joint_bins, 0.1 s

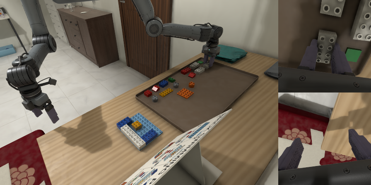R joints 9 -2 -6 87 -10 -97 46, 483 -180 78, 0 0 -100, 50 87 -1, 94. L joints 5 16 79 69 27 -86 17, 105 721 25, 0 0 -100, -84 -55 0, 30. Torso joints 522. Base. Camera 1018 210 560, -79 3 -61, 10 99 -7

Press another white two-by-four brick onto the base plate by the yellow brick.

128 128 128 128 128 128 128 255 126 128 126 134 130 123 128 61 128 128 128 128
